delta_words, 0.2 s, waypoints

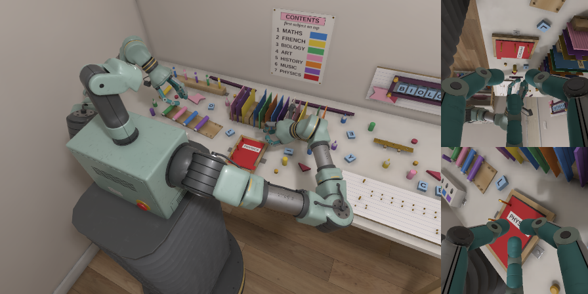R 103 860 762, -55 64 54, 60 75 -29, 15, tips 0 -15 147, 13 8 147, -13 8 147. L -233 724 858, 54 82 -21, -6 29 96, 29, tips 0 23 147, 19 -11 147, -20 -11 147. Base. Camera 996, -8 77 63, 99 10 0

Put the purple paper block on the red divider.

R right 18 up 24 away 33 tipnear 6 cw 1 tipright 12 open 1t500500500i500500500m500500500 L right 0 tipaway 0 open 1t500500500i500500500m500500500 B500500500
